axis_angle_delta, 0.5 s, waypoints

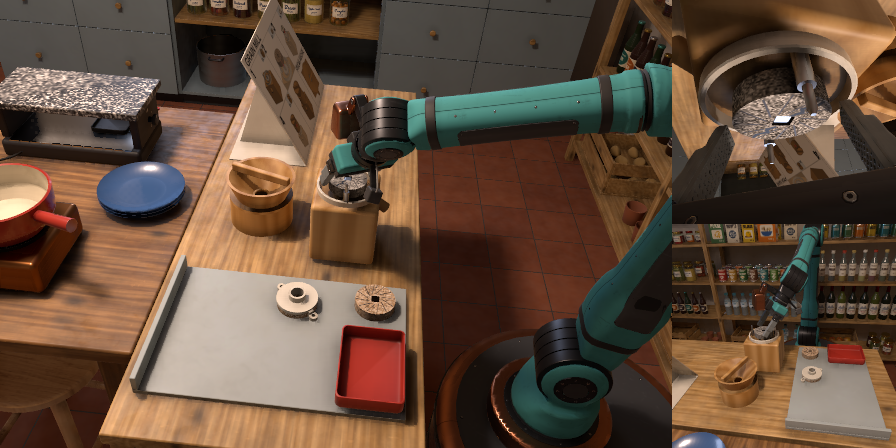R 570 -25 174, 40 -44 -80, 74 67 0, 88. Camera 289 908 860, 23 -73 -64, -94 -35 5

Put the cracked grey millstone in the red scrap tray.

position: 0.0 0.0 -0.6; rotation: 0.93 -0.25 0.26 0.1; gripper: 4.8
